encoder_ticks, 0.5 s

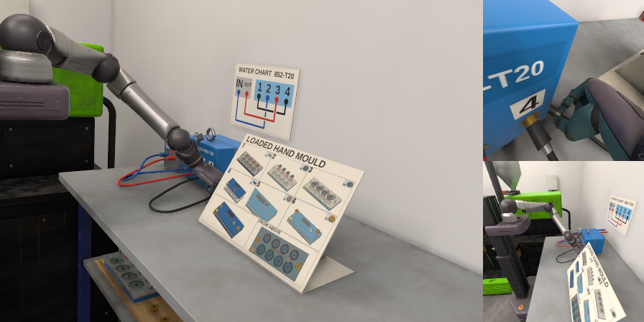R joints -38 100 -55 86 142 22 -25, 631 -66 13, 28 20 -94, 54 -84 -1, 0, tips 18 38 123, 18 58 124, 7 44 63, -10 42 56, -22 41 51. Torso joints 902. Base. Camera -128 -1103 464, 62 74 -24, 78 -62 11
1613,3191,1420,3028,3665,2295,1764,0,18,38,123,18,58,124,7,44,63,-10,42,56,-22,41,51,902,0,0,2048

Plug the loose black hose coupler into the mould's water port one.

1550,3169,1402,3161,3721,2363,1751,0,18,59,114,20,35,114,7,45,63,-10,42,56,-22,41,51,902,0,0,2048
